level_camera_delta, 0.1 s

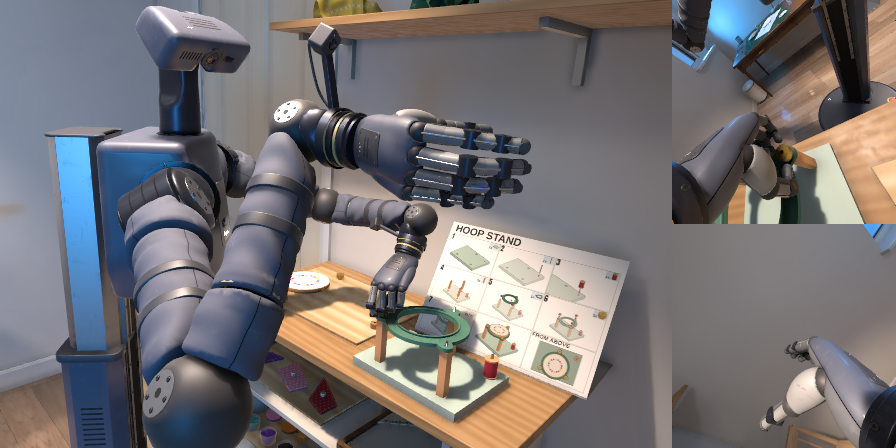R 152 45 481, 100 0 -3, -3 7 -100, 96, tips 15 -12 123, 21 106 124, 4 106 125, -13 107 122, -28 104 102. L 121 470 997, 0 100 0, 60 0 80, 22, tips 16 -21 107, 17 -72 108, 7 -43 74, -10 -40 66, -21 -39 59. Base. Camera 600, 1 26 96, 100 -4 0

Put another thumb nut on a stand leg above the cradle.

R500500500 L499489503500499500501t500501500i500499500m500500500r500501499l500500500 B500500500
